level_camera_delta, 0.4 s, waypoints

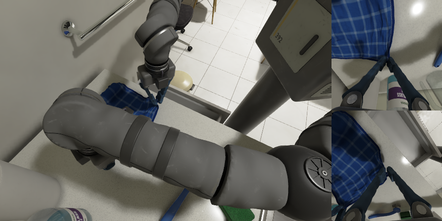R -7 494 339, 0 100 0, 90 0 44, 2. L -142 492 119, -6 100 -3, 65 2 -76, 2. Camera 1471, 4 86 51, 100 -5 0

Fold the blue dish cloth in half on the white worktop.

R492400551501456500502 L618401517505440497503
